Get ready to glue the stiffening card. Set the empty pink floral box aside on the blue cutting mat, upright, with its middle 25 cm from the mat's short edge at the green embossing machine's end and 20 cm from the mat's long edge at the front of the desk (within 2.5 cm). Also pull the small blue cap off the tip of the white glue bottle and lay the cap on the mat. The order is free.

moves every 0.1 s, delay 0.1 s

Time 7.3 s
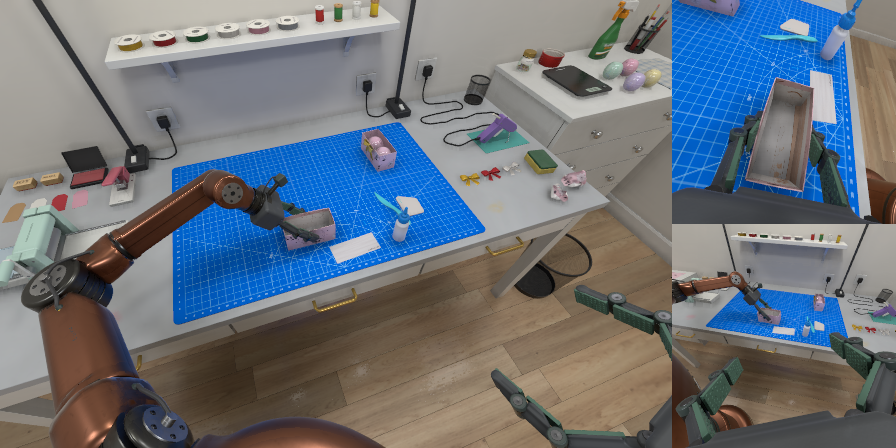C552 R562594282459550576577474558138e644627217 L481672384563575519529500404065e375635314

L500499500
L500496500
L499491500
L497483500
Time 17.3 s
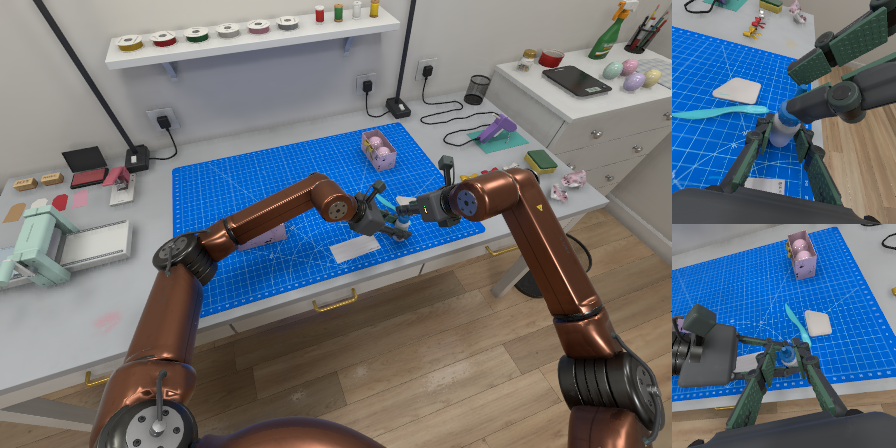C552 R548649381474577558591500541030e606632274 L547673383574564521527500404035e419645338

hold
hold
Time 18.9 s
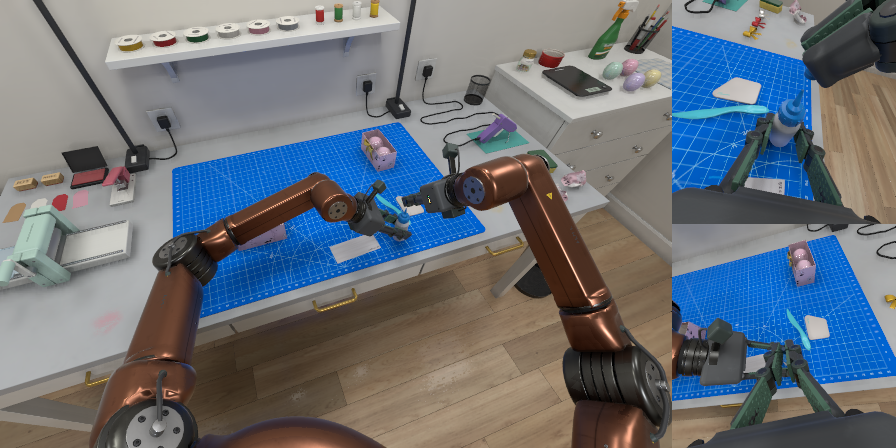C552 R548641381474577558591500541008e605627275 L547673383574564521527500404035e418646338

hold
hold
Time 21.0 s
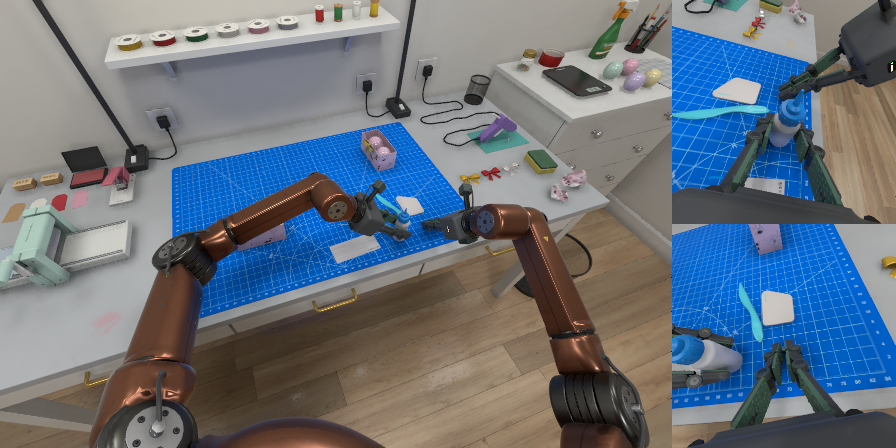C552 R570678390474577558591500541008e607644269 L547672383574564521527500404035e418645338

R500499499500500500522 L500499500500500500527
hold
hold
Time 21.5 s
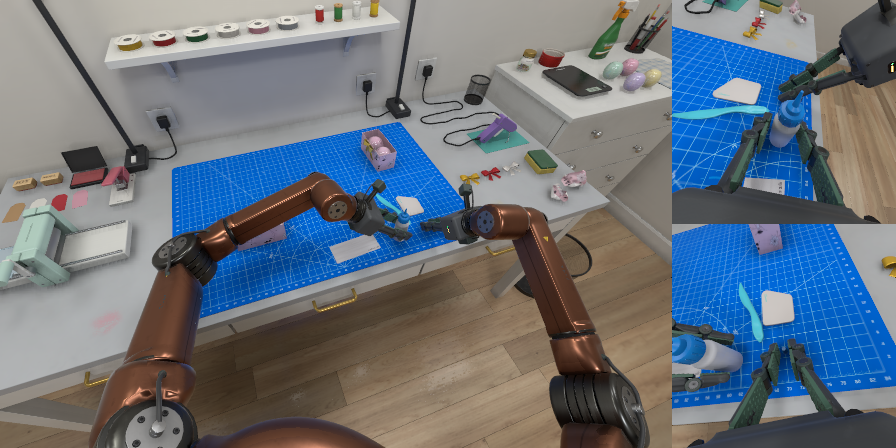C552 R570678390474577558591500541025e607644269 L547672383574564521527500404052e418645338

hold
R500498500 L499499499500500500506
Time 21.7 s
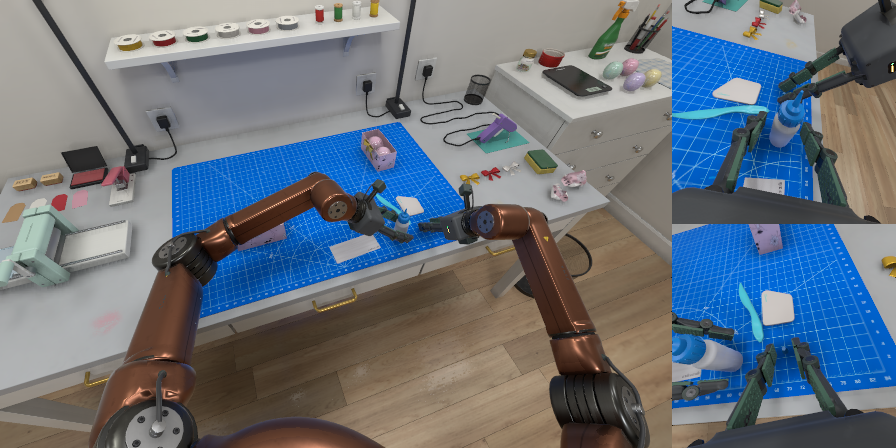C552 R570678390474577558591500541030e607644269 L547672383574564521527500404062e418645338

R500492499 L494494498
R500482498500500500504 L487488496500500500514
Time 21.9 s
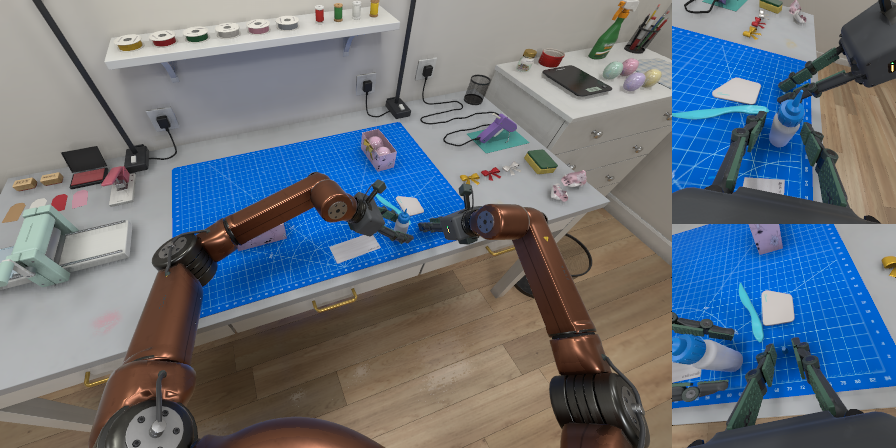C552 R570678390474577558591500541030e607644269 L547672383574564521527500404062e418645338

R502467494 L476479493
R504454489500500500514 L466471490
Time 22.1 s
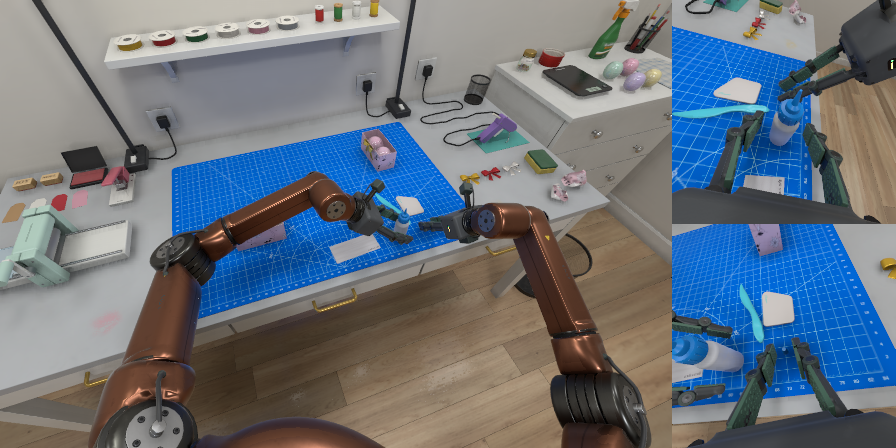C552 R570675390474577558591500541031e608642269 L544670382574564521527500404076e415644337

R508444482 L458463488
R510439477500500500512e517477493 L453459486
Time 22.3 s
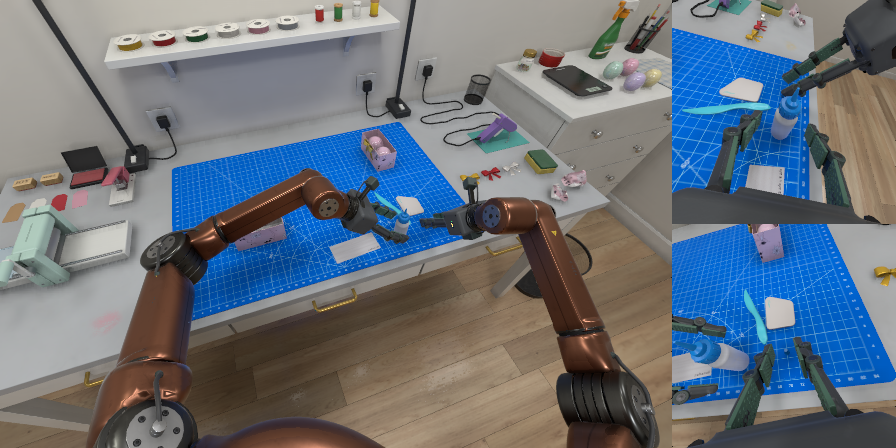C552 R571667388474577558591500541042e610639268 L539666380574564521528500404076e409641336

R511444476 L457461487
R509455479 L464468489
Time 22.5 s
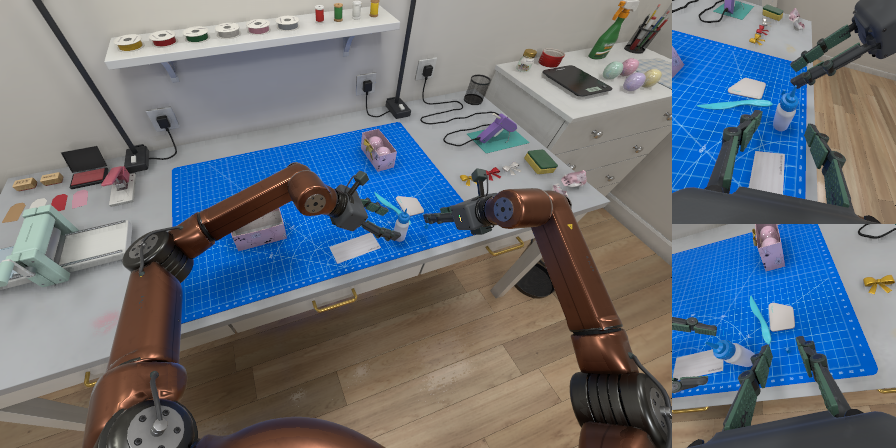C552 R572660385474577558591500541047e612637267 L533661379574564522528501404076e405639335

R506471486 L477479493
L488489496
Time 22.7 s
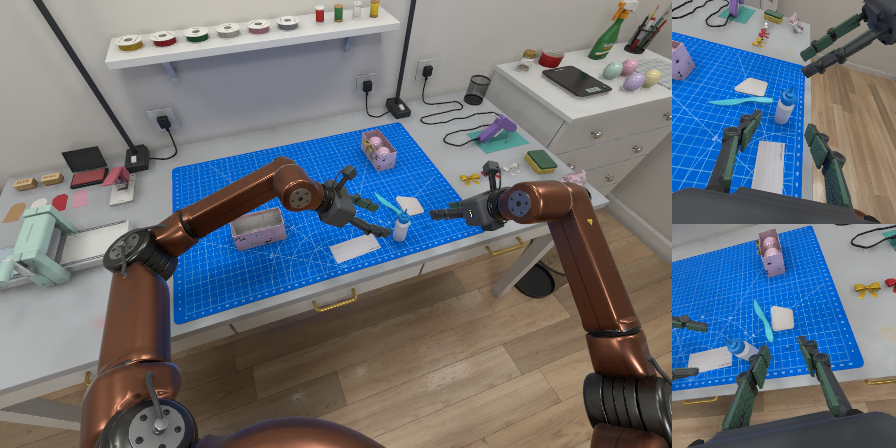C552 R574650381474577558591499541050e615633266 L526654377574564522528501404076e398634333

hold
R500498499
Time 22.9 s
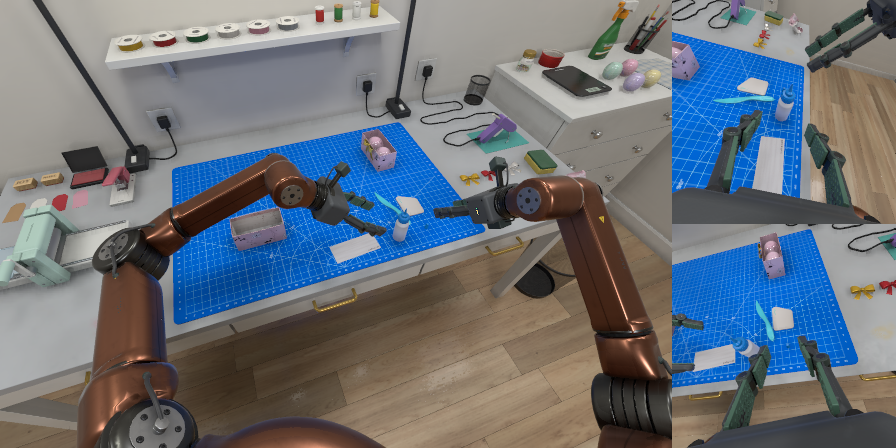C552 R575648380474577558591500541050e616632266 L524653376574564521527500404076e397633332

hold
hold
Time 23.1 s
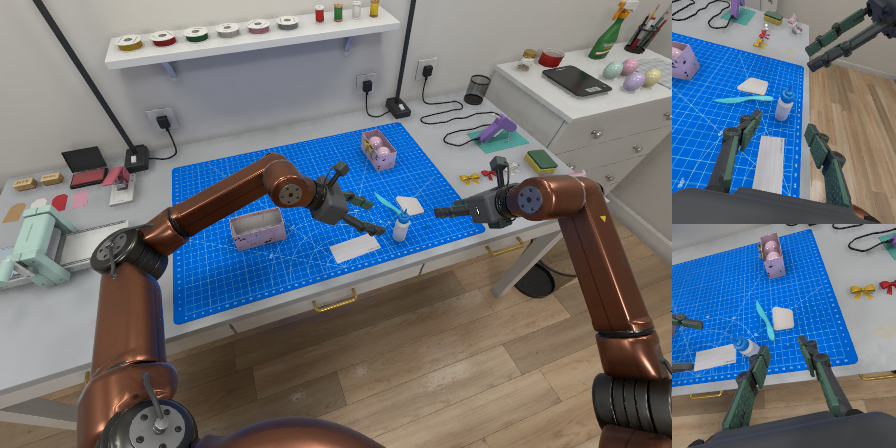C552 R575648380474577558591500541050e616632266 L524652376574564521527500404076e397633332

hold
hold
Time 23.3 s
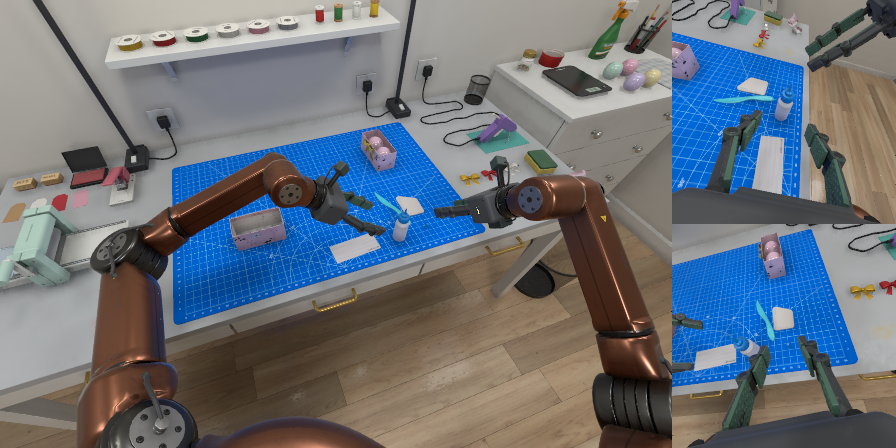C552 R575648380474577558591500541050e616632266 L524652376574564521527500404076e397633332

hold
hold
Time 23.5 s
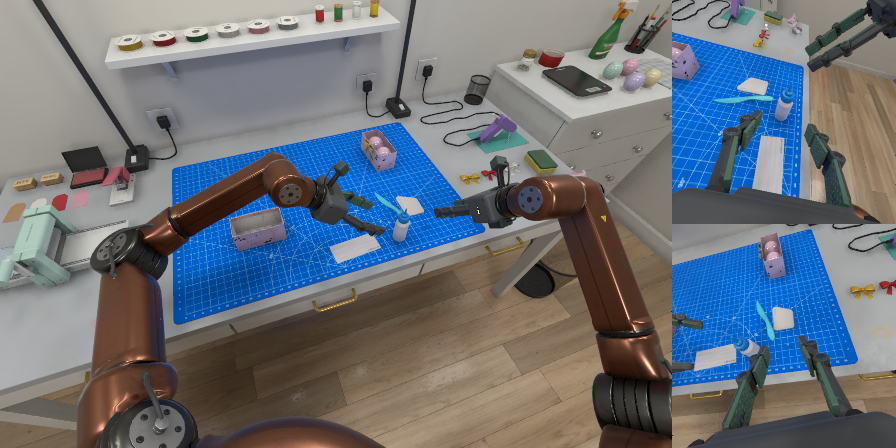C552 R575648380474577558591500541050e616632266 L524652376574564521527500404076e397633332

hold
hold
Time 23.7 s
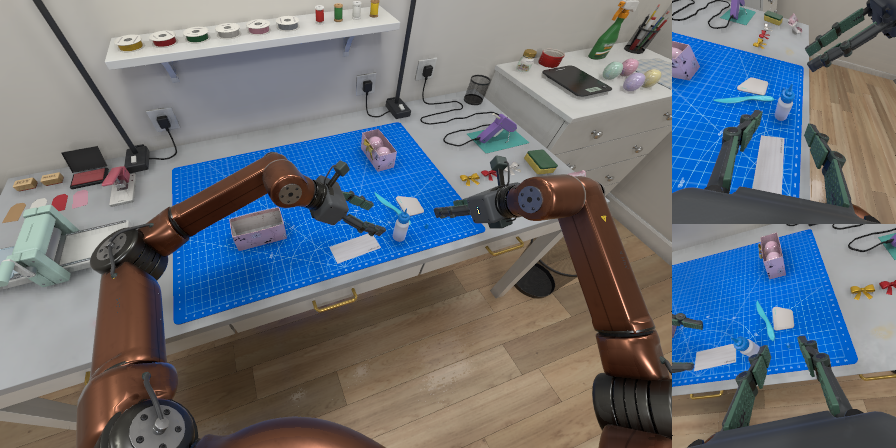C552 R575648380474577558591500541050e616632266 L524652376574564521527500404076e397633332

done
